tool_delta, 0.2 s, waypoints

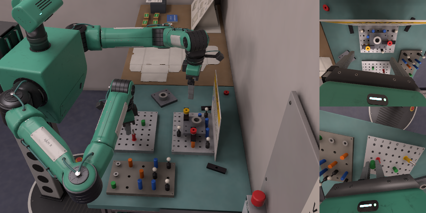R -157 920 909, 0 100 0, -30 0 95, 16. L 111 788 1010, 0 100 0, -24 0 -97, 110. Camera 1886, -2 66 75, 100 3 0

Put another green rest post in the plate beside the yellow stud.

R484561504500499464484 L500500500500500500500
